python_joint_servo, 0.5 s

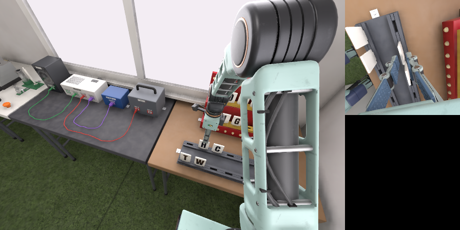R joints -28 34 -12 113 12 34 -81, 459 142 117, 1 0 -100, 100 0 1, 20. Torso joints 356. Base. Camera -5 161 751, 64 22 -74, 32 -95 0
arm.servo_j([-0.494, 0.602, -0.207, 1.967, 0.201, 0.587, -1.421])
arm.gripper.move(0.020)
torso.move(0.356)
base.move(0.000, 0.000, 0.000)

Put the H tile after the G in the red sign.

arm.servo_j([-0.473, 0.661, -0.182, 1.970, 0.213, 0.523, -1.432])
